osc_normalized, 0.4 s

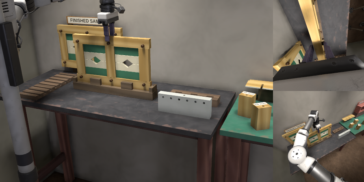R 823 -59 275, 0 0 -100, -100 -1 0, 35. Base. Camera -528 -890 630, 82 43 -37, 45 -89 -4

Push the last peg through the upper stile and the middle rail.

[-0.007, 0.001, 0.000, 0.000, 0.000, 0.006, 1.00, 0.000, 0.000, 0.000]
